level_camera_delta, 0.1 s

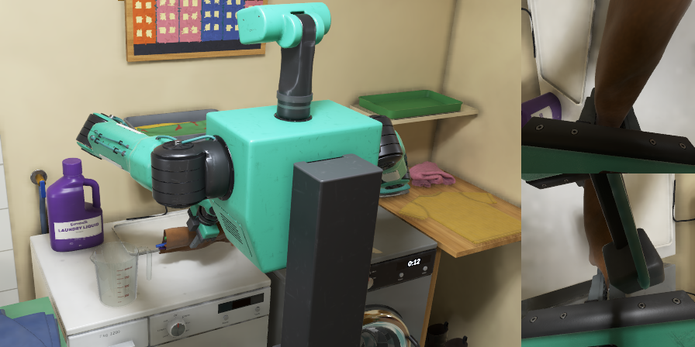R -33 870 1714, -47 82 34, -44 -55 71, 5. L -164 902 1667, -38 83 40, 44 54 -72, 26. Base. Camera 991, 2 38 93, 100 -5 0

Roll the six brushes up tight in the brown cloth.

R491501508510500504501 L490500510510500504498
